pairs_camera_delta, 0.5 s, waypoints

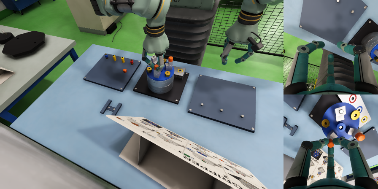R 61 -120 619, 10 60 80, 98 7 -17, 14, tips 0 -15 145, 13 7 145, -14 8 145. L 346 -142 583, 10 60 79, -82 50 -27, 39, tips 0 28 147, 24 -14 147, -24 -14 147. Base. Camera 590, -10 -60 -79

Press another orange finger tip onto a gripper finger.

R: position x=+0 y=+1 z=+2 grip=+9 thumb thumb_x=+0 thumb_y=-4 thumb_z=-1 index index_x=+4 index_y=+2 index_z=-1 middle middle_x=-4 middle_y=+2 middle_z=+0 | L: position x=+0 y=+0 z=+0 grip=+1 index index_x=+0 index_y=+0 index_z=+0 middle middle_x=+0 middle_y=+0 middle_z=+0 | base forward=+0 left=+0 turn_left=+0.0
